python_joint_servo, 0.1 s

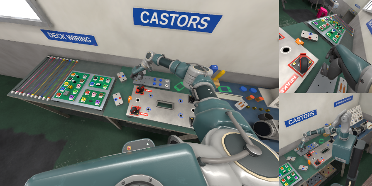R joints 65 29 -82 57 113 -61 -65, 602 -73 102, -14 3 -99, 16 99 1, 9, tips 18 30 106, 18 64 108, 6 44 74, -10 40 66, -21 39 59. Torso joints 794. Base. Head -10 60. Camera 127 -10 718, 49 -9 -87, -17 -98 0
arm.servo_j([1.133, 0.513, -1.432, 0.995, 1.969, -1.059, -1.138])
arm.gripper.move(0.009)
arm.move_thumb(0.018, 0.030, 0.106)
arm.move_index(0.018, 0.064, 0.108)
arm.move_middle(0.006, 0.044, 0.074)
arm.move_ring(-0.010, 0.040, 0.066)
arm.move_little(-0.021, 0.039, 0.059)
torso.move(0.794)
base.move(0.000, 0.000, 0.000)
head.move(-0.175, 1.046)

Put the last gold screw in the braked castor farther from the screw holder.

arm.servo_j([1.114, 0.531, -1.445, 1.032, 1.913, -0.923, -0.979])
arm.move_ring(-0.010, 0.040, 0.065)
arm.move_little(-0.022, 0.039, 0.059)
head.move(-0.173, 1.045)
